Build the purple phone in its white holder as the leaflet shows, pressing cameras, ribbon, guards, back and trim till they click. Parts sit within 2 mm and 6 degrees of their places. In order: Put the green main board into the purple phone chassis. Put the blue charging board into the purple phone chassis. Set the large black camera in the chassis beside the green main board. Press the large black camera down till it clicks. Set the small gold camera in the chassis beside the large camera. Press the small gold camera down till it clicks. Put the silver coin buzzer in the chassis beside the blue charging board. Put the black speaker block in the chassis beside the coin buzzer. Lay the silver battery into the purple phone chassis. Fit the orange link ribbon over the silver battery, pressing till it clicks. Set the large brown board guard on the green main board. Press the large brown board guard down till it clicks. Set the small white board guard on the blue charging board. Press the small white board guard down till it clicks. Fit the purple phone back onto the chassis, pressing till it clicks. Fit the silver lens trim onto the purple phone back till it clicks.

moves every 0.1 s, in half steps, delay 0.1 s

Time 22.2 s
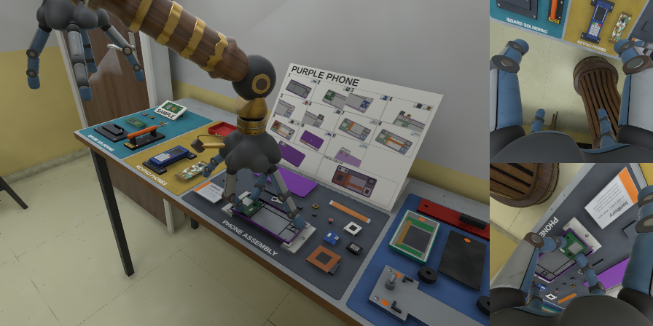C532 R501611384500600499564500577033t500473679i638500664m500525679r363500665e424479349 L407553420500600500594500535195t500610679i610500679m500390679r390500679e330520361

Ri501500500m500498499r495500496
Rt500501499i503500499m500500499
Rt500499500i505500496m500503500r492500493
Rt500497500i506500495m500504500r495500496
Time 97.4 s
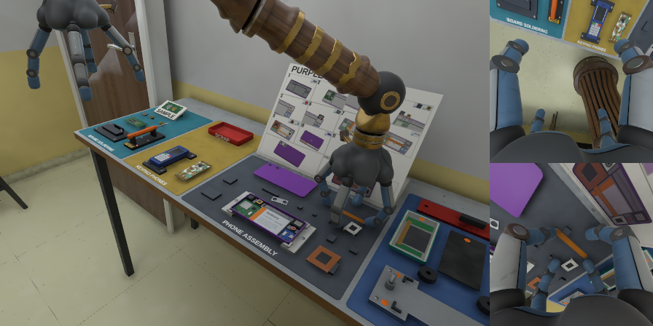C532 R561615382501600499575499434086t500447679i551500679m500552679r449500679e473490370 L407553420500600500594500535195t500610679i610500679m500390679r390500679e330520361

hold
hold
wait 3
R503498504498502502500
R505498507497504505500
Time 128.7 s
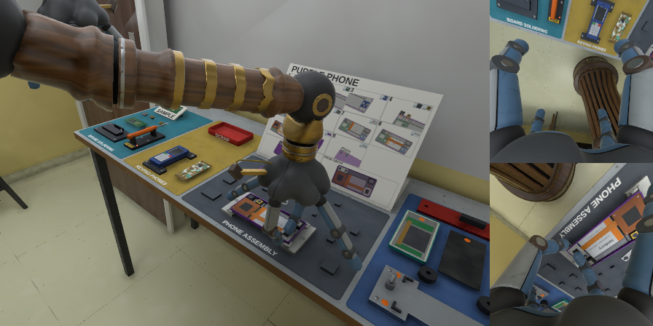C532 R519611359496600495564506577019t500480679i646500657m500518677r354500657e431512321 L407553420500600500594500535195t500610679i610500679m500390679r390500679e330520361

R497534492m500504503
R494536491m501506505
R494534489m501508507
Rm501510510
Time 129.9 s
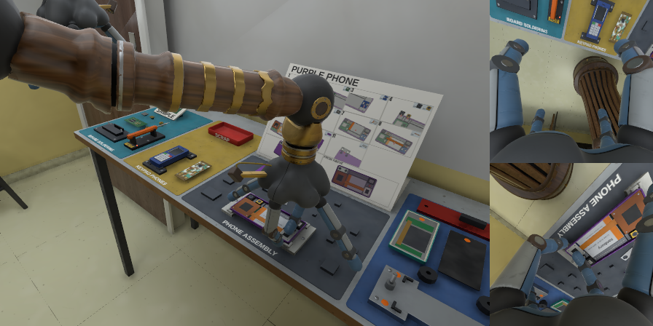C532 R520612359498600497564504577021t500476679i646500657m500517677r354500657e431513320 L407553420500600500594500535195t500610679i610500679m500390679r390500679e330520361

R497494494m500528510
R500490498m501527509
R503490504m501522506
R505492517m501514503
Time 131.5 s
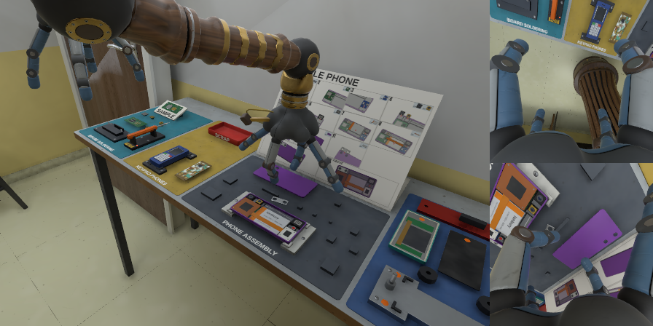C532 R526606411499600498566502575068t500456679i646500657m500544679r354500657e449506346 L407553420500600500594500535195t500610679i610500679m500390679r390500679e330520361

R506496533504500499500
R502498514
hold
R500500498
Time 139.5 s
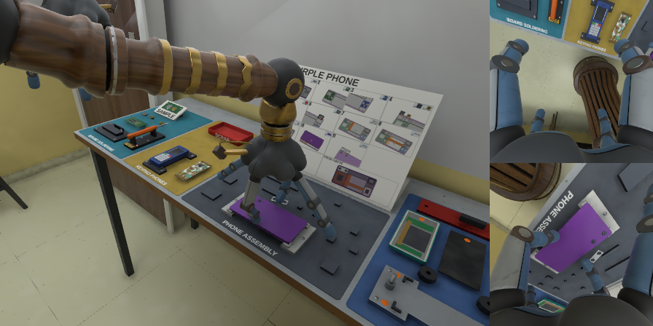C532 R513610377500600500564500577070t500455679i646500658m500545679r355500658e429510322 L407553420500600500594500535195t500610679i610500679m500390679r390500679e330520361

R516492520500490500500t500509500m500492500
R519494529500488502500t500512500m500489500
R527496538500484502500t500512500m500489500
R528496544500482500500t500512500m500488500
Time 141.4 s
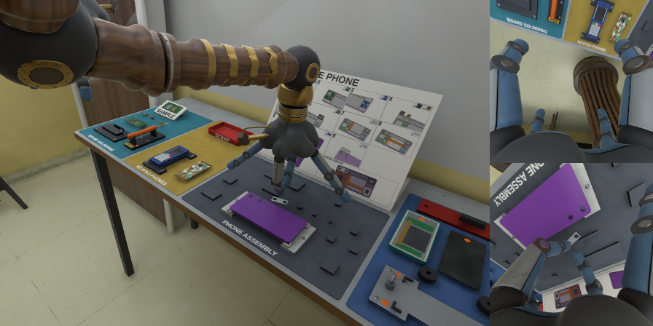C532 R523607394500600500544500590012t500484679i645500659m500516679r354500657e443515330 L407553420500600500594500535195t500610679i610500679m500390679r390500679e330520361

R502526498
R501530496e511504504
R501524496
R500520498
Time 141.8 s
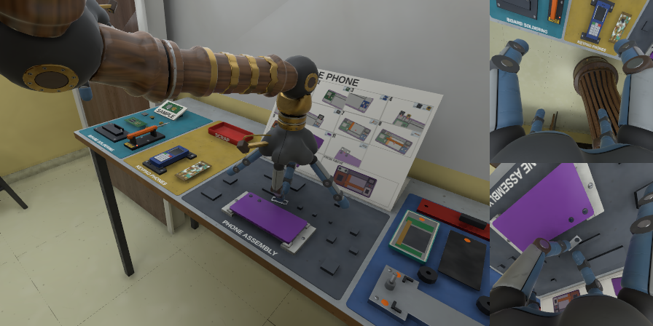C532 R523613394500600500543500590012t500484679i644500659m500516679r354500657e444516330 L407553420500600500594500535195t500610679i610500679m500390679r390500679e330520361

R502516498
R502508498500498502500
hold
hold
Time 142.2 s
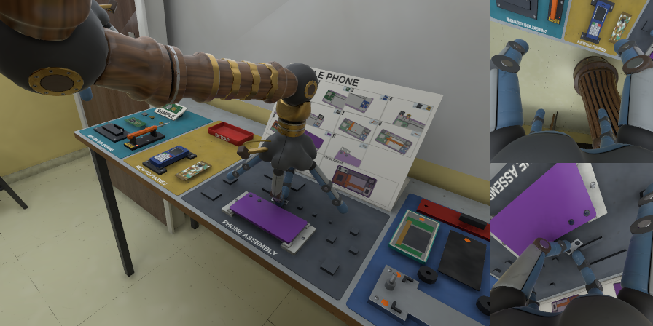C532 R523616394500600500543500590012t500484679i644500659m500516679r354500657e445517330 L407553420500600500594500535195t500610679i610500679m500390679r390500679e330520361

Rt500503500i502500498m500497500
Rt500505500m500495500
Rt500505500m500494500
Rt500505500m500494500
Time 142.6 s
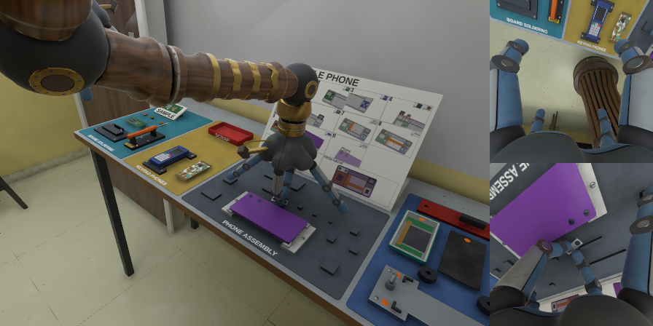C532 R523615394500600500543500591006t500488679i643500660m500513679r354500657e445517330 L407553420500600500594500535195t500610679i610500679m500390679r390500679e330520361

Rt500505500m500494499
Rt500502499i502500498m500496498r502500501
Rt500502499i501500499m500497498r503500503
Ri500500499r504500504
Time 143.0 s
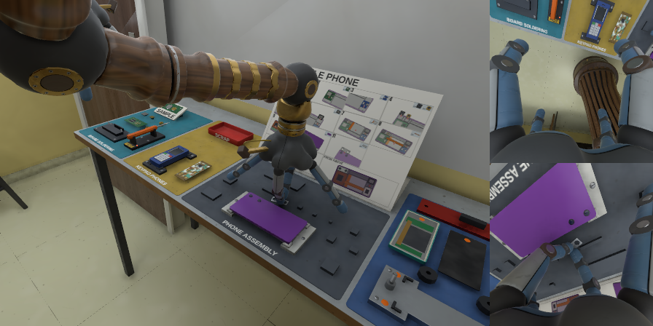C532 R523615394500600500543500591000t500492679i643500661m500509679r355500659e445517330 L407553420500600500594500535195t500610679i610500679m500390679r390500679e330520361

Rr504500504
Ri501500499r502500501
hold
hold
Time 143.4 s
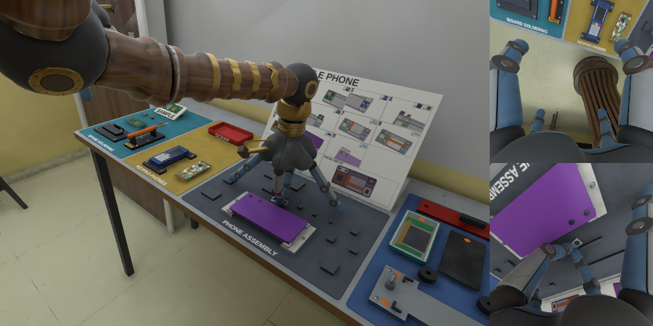C532 R523615394500600500543500591000t500492679i638500664m500510679r360500663e445517330 L407553420500600500594500535195t500610679i610500679m500390679r390500679e330520361

R500488498
R497476496500502500500
R485464495500508500500
R468460489500516500500
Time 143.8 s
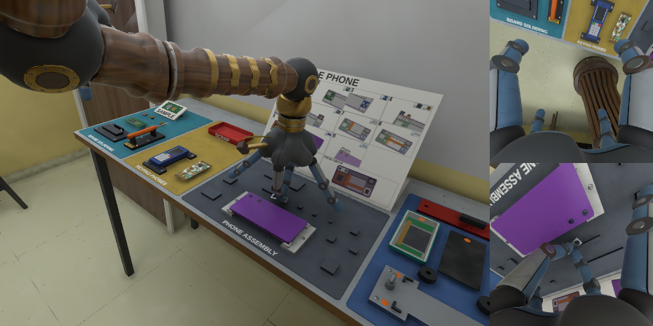C532 R522612394500600500544500590000t500492679i639500664m500510679r363500666e444516330 L407553420500600500594500535195t500610679i610500679m500390679r390500679e330520361

R447472485500526500500
R434488483500530500500
R445498485500526500500e455468496
R466500490498518500500
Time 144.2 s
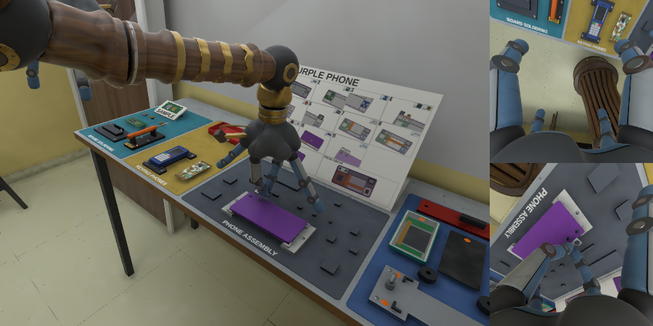C532 R510607391500600501560500580000t500492679i639500664m500510679r364500666e433510327 L407553420500600500594500535195t500610679i610500679m500390679r390500679e330520361

R485500495498508500500
hold
hold
hold
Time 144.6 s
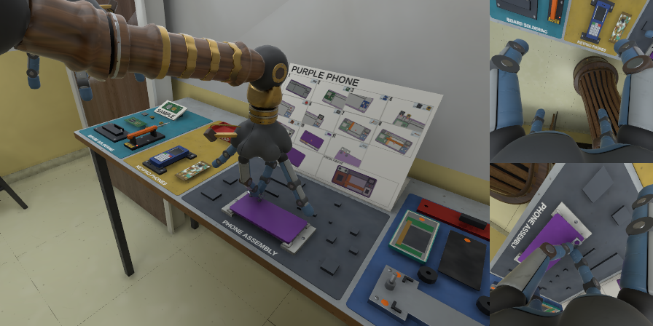C532 R507607390500600500565500576000t500492679i639500664m500510679r364500666e429507327 L407553420500600500594500535195t500610679i610500679m500390679r390500679e330520361

hold
hold
hold
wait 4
R500508498
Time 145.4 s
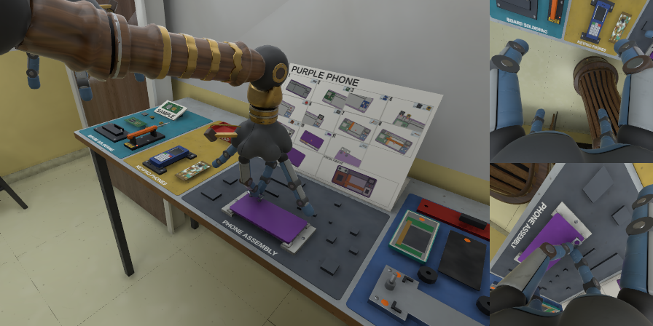C532 R507607390500600500564500576000t500492679i639500664m500510679r364500666e429507327 L407553420500600500594500535195t500610679i610500679m500390679r390500679e330520361

R500516498500498500500
R500516498
R500514498
R500516498
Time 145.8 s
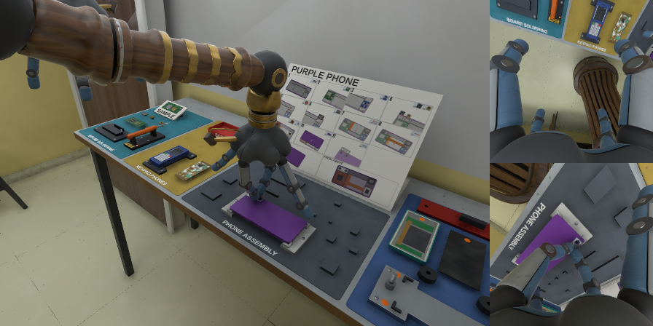C532 R507610390500600500564500577000t500492679i639500664m500510679r364500666e430508327 L407553420500600500594500535195t500610679i610500679m500390679r390500679e330520361

R502522498
R502532498t500501499
R502536498
R500536498
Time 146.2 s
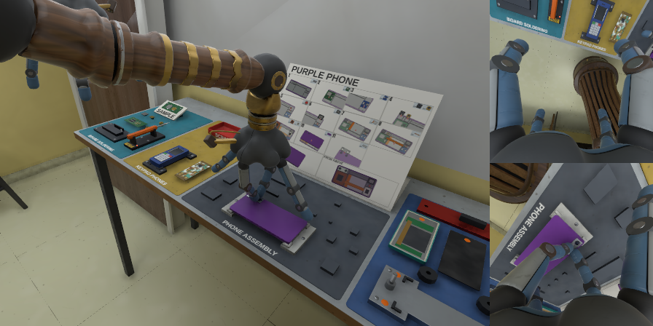C532 R507611390500600500564500577000t500492679i639500664m500510679r364500666e431509327 L407553419500600500594500535195t500610679i610500679m500390679r390500679e330520361

R500536498
hold
hold
hold
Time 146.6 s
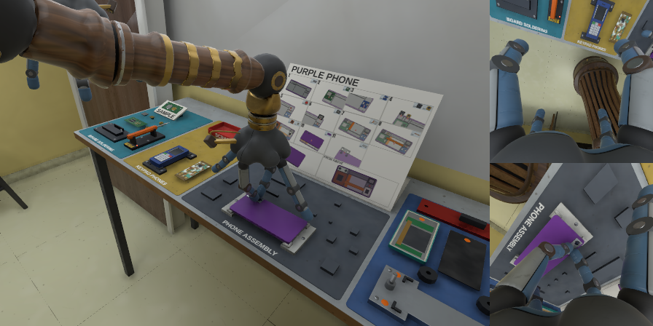C532 R507611390500600500564500577000t500491678i639500664m500509678r364500666e431509327 L407553420500600500594500535195t500610679i610500679m500390679r390500679e331520361

R499526496
R499516496
R500506498
R500498498i504500496r495500496
R499496496t500500499i505500496m500499499r491500493
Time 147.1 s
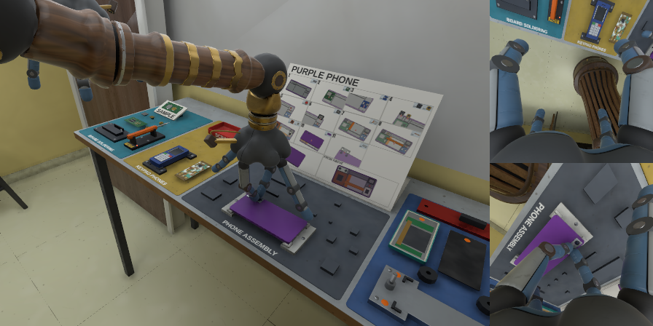C532 R507611390500600499564500577000t500491679i639500664m500509679r364500666e431509327 L407553420500600500594500535195t500610679i610500679m500390679r390500679e331520361

Rt500498500m500502500
Rt500496500i508500493m500504500r495500496
Ri505500496r497500497
hold
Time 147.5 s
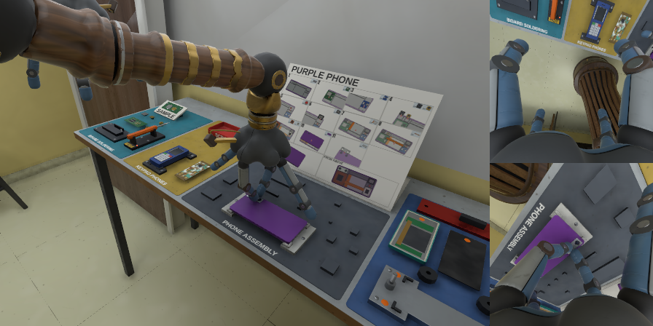C532 R507610390500600500564500577002t500489679i644500660m500511679r356500659e430509326 L407553420500600500594500535195t500610679i610500679m500390679r390500679e330520361

R502498498t500499500r498500498
R502488498r496500496
R500474498t500497500m500503500
R495460493t500492500m500508500
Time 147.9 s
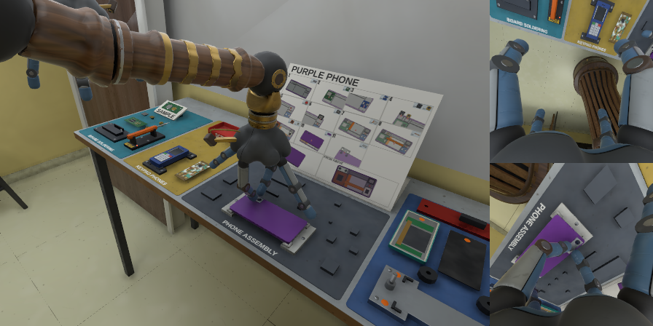C532 R507609390500600500564500577007t500487679i646500658m500513679r357500660e430508326 L407553420500600500594500535195t500610679i610500679m500390679r390500679e330520361

R489450484t500487500m500513500r497500497
R478438469t500484500m500517500
R468432459t500483500m500518500e451468476
R461430452t500483500m500519500r497500497e448464470
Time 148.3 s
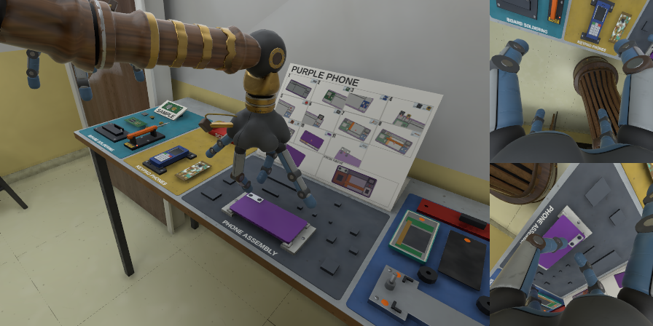C532 R504598387500600500564500577032t500473679i646500658m500525678r358500661e424505323 L407553420500600500594500535195t500610679i610500679m500390679r390500679e330520361

R461432450t500483500m500519500e449464466
R466438455t500483500m500519500
R471448462t500483500m500518500r497500497
R479464471t500483500m500518500
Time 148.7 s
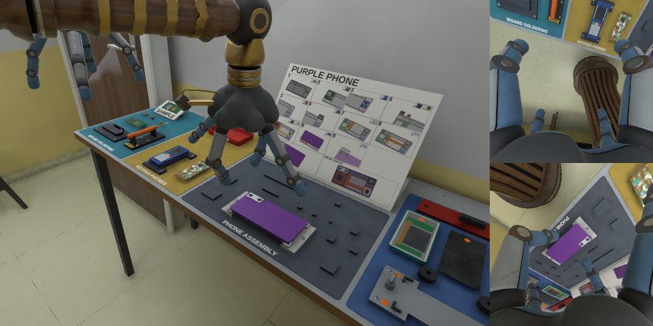C532 R496584377500600501564499577078t500451679i646500658m500548678r359500662e413497315 L407553420500600500594500535195t500610679i610500679m500390679r390500679e330520361

R489478482t500483500m500518500r497500497
R494488491t500483500m500518500r497500497
Rt500483500m500518500r497500497
Rt500483500m500518500r497500497
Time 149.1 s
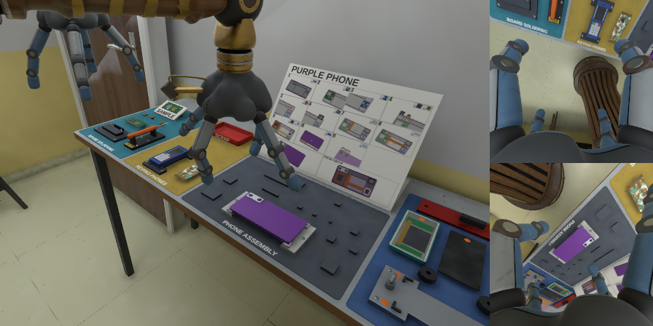C532 R492578373500600500564500577123t500428679i646500658m500570679r360500663e409494312 L407553420500600500594500535195t500610679i610500679m500390679r390500679e330520361

Rt500483500m500518500r497500497
Rt500483500m500518500
Rt500485500m500518500r495500496
Rt500488501m500516500r494500495
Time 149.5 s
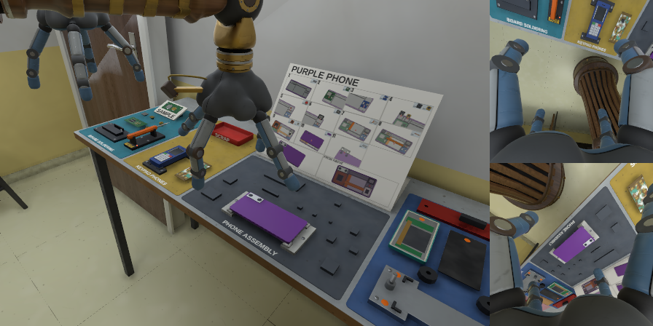C532 R492578373500600500564500577169t500405679i646500658m500594679r363500665e409494312 L407553420500600500594500535195t500610679i610500679m500390679r390500679e330520361

Rt500490500r494500495
Rr495500496
Rr495500496
Rr495500496
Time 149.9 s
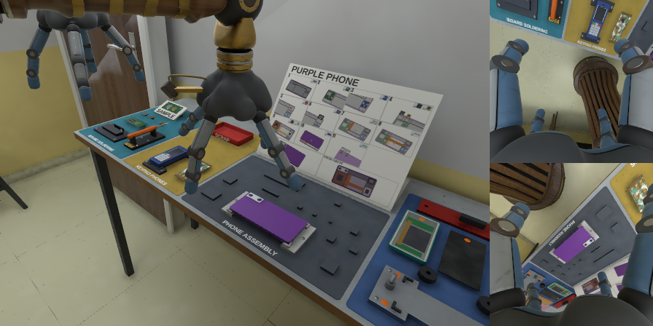C532 R492578373500600500564500577195t500391679i646500658m500610679r359500662e409494312 L407553420500600500594500535195t500610679i610500679m500390679r390500679e330520361

hold
hold
hold
hold
